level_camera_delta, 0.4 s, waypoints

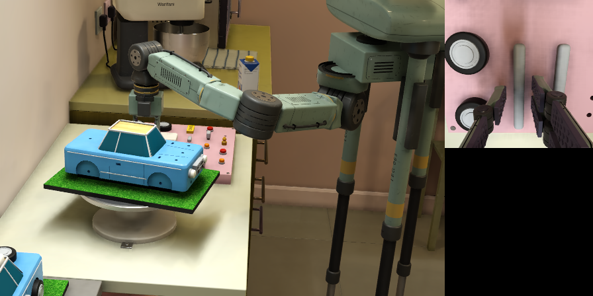R -166 751 1805, 0 100 -1, 100 0 -5, 30. Base. Camera 1662, 2 38 92, 100 -5 0

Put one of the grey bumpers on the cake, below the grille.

R500505499500500501500 B500500499
